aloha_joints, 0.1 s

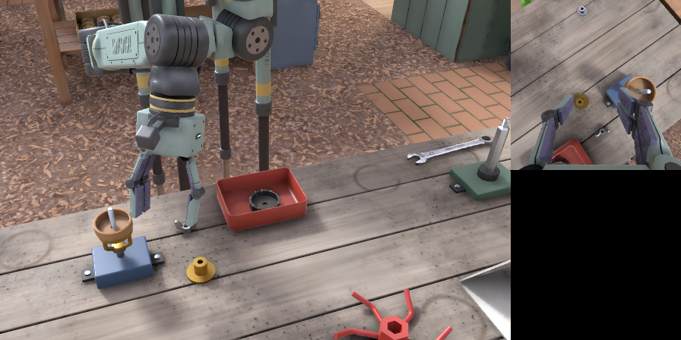R joints 86 98 -68 89 -100 100 52, 676 -418 137, 23 -28 -93, -77 -64 0, 72. Torso joints 606. Camera 1230 -616 648, -67 43 -61, 54 84 0
[1.494, 1.711, -1.188, 1.551, -1.741, 1.738, 0.904, 0.60, 0.606]

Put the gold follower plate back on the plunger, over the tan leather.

[1.409, 1.756, -1.276, 1.403, -1.598, 1.762, 0.879, 0.60, 0.606]
